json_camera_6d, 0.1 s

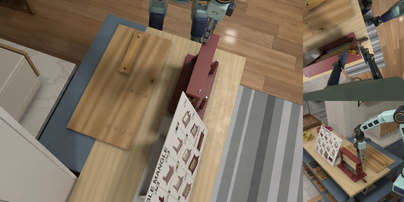R 223 -267 1099, -6 41 91, 46 -80 39, 52. Base. Camera 1108, 5 -41 -91
{"arm": {"position": [0.223, -0.267, 1.099], "rotation": [-0.886, -0.442, 0.141, 0.460, -0.797, 0.391], "gripper": 0.052}, "base": [0.000, 0.000, 0.000]}

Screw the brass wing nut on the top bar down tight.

{"arm": {"position": [0.224, -0.267, 1.099], "rotation": [-0.984, -0.176, 0.015, 0.166, -0.895, 0.413], "gripper": 0.020}, "base": [0.000, 0.000, 0.000]}
